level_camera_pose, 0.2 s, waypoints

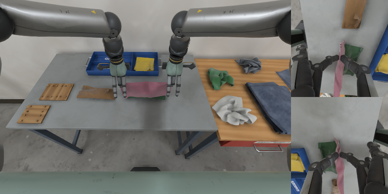R 136 503 453, 1 100 -1, 2 -1 -100, 0, tips 0 -11 143, 23 78 145, 0 7 144, -23 78 145. L -127 504 449, 0 100 -2, -1 2 100, 0, tips 0 11 143, 23 -89 140, 0 -7 144, -23 -84 143. Base. Head 0 54. Camera 669, 0 82 58, 100 0 0
R534626363501600499502499400000t500500500i500500500m500500500r500500500 L468626362500600498499502600000t500500500i500500500m500500500r500500500 B500500500 E500500

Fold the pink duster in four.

R534622364501600498502498400000t500510495m500484492r500500499 L468622363500600498499502600000t500490496m500517492r500495497 E499500
